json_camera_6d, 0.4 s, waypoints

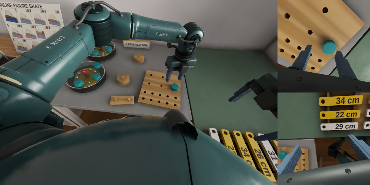R 309 68 298, -1 58 82, 7 82 -57, 106. L 175 -70 518, 0 59 81, 98 -15 11, 54. Base. Head 17 54. Camera 466, 0 -58 -81
{"right": {"position": [0.309, 0.068, 0.298], "rotation": [0.998, -0.051, 0.047, 0.069, 0.815, -0.575], "gripper": 0.106}, "left": {"position": [0.175, -0.070, 0.518], "rotation": [-0.186, -0.793, 0.580, 0.983, -0.148, 0.112], "gripper": 0.054}, "base": [0.000, 0.000, 0.000], "head": [0.301, 0.949]}

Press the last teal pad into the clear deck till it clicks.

{"right": {"position": [0.309, 0.068, 0.299], "rotation": [0.998, -0.050, 0.048, 0.069, 0.815, -0.575], "gripper": 0.106}, "left": {"position": [0.196, -0.055, 0.529], "rotation": [-0.185, -0.795, 0.578, 0.983, -0.151, 0.108], "gripper": 0.054}, "base": [0.000, 0.000, 0.000], "head": [0.300, 0.949]}
